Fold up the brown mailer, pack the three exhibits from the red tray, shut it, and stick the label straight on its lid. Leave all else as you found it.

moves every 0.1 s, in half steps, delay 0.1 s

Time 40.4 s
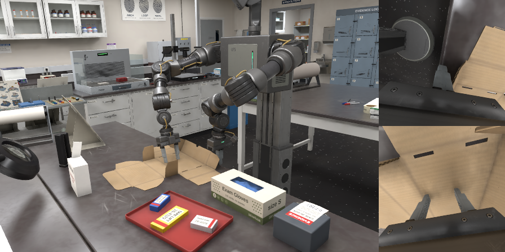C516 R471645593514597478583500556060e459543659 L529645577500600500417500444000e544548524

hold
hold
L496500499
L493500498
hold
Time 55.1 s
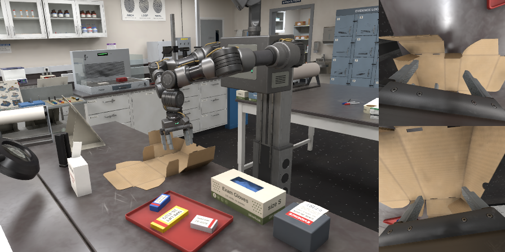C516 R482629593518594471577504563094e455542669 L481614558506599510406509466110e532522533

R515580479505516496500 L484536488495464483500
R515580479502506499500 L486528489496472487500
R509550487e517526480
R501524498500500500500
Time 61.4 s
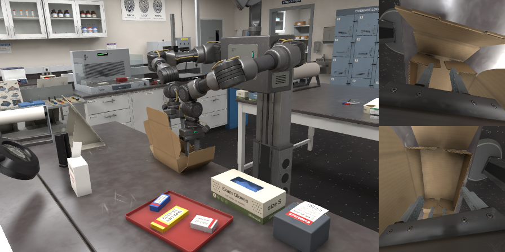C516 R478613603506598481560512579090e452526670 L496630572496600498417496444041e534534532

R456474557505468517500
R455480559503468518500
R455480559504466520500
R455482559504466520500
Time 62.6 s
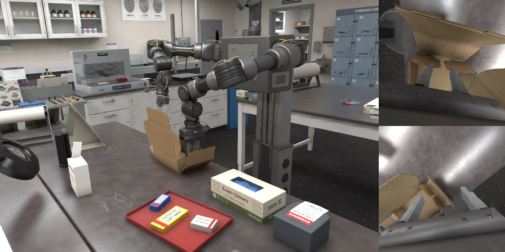C516 R450602639477596483487515598090e449513704 L496630572496600498417496444041e534534532

R451540533506468519500
R465556515504468520500
R477566499504468520500e503546512
R486572488504466522500e499548502
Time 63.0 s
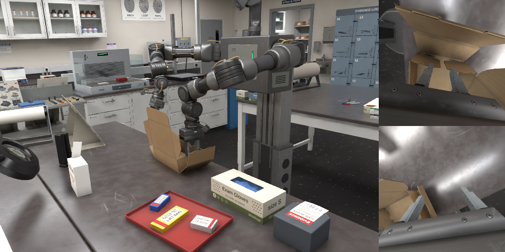C516 R441609646468592479464508593090e450519714 L496630572497600498417496444041e534534532

R490570482504468520500
R496546487501480512500
R498518492
hold
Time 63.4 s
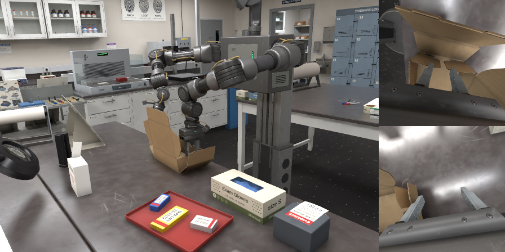C516 R439622644461589475445500584090e450528714 L496630572497600498417496444041e534534532

hold
hold
hold
R497504497
R496504495
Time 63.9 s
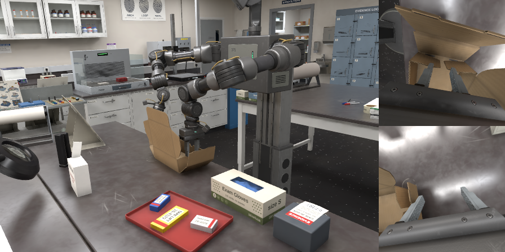C516 R439622644461588474445500583090e450529714 L496630572496600498417496444041e534534532

hold
hold
hold
R504500486500498500500 L496514495501500498500
R512500471 L496516495503500495500
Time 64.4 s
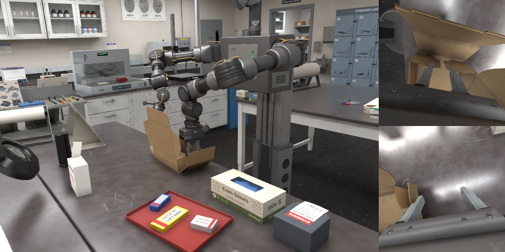C516 R439622643461588474445500583090e450529714 L496630572497600498417496444041e534534532

R524496455 L496518495503500495500
R530492445 L496518493503500495500
R534492438 L494518493503500495500
R535496435
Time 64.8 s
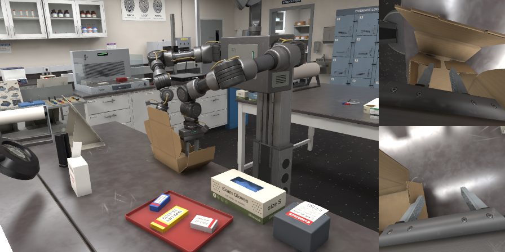C516 R445620635461588474444500583090e449529705 L496630572499600500417500444040e533534532

R536502437e501496412
R534510438500500500494
R531518443
R529524450502500499480
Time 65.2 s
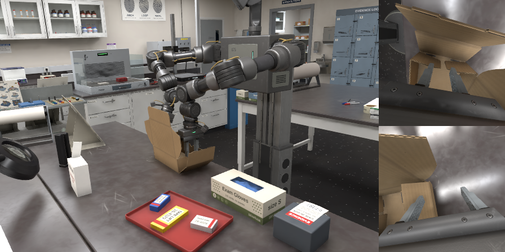C516 R453621623461588473444501583089e449529688 L496630572500600500417500444040e533534533

R523530458
R519534465502500499486
R514532471
R510532478502500499490
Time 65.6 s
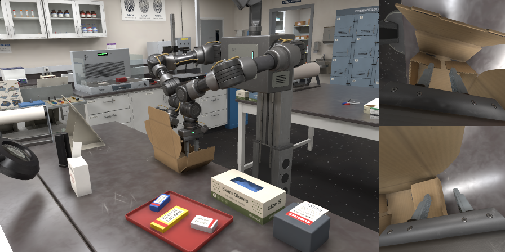C516 R458626615460588474445500583056e451534677 L496630572500600500417500444040e533534533

R507530481
R504530486502498499493
R500530492
R497532497500500500493
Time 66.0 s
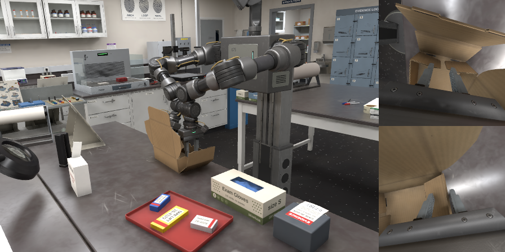C516 R460631612461588474444500583039e453538672 L496630572500600500417500445040e533534533

R494530500
R494530500502500499491
R492528502
R494524500499500498490
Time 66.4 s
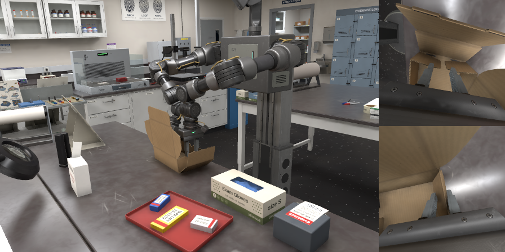C516 R460635612460588474445499583025e454542673 L496630572500600500417500444040e533534533

R492524502499498498490
R492522502501498498490
R492520502503498497491
R494520500501500498493
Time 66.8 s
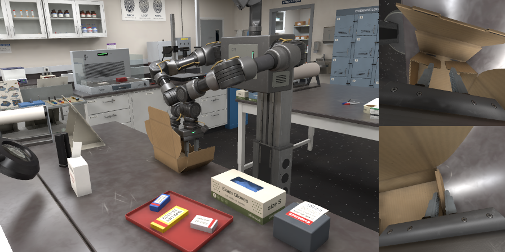C516 R459637613460588474445500583013e454543675 L496630572500600500417500445040e533534533

R494520500501500498494
R496522499501498498495
R495520497503498497495
R495520497503498497495
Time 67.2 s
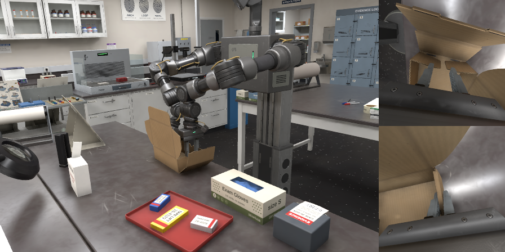C516 R459638614460587473445500583009e454543676 L496630572500600500417500445040e533534533

hold
hold
hold
hold
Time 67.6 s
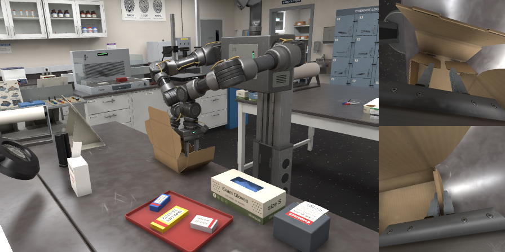C516 R459638614460588474445500583008e454543675 L496630572500600500417500445040e533534533

hold
hold
L494504495
hold
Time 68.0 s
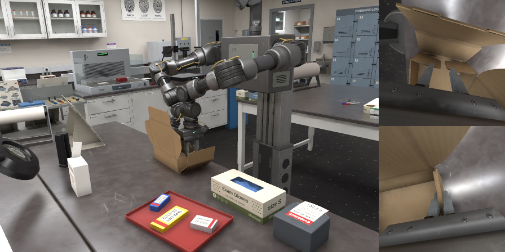C516 R459638614459588474445499583008e454543675 L496630572500600500417500445040e533534533

L493506496500500500500
hold
L495504497
hold
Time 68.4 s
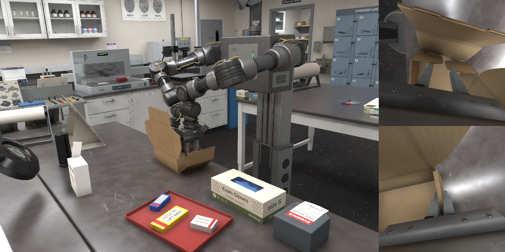C516 R459638614459588474445499583008e454543675 L496630572500600500417500445041e533534533

hold
hold
L495502497
hold
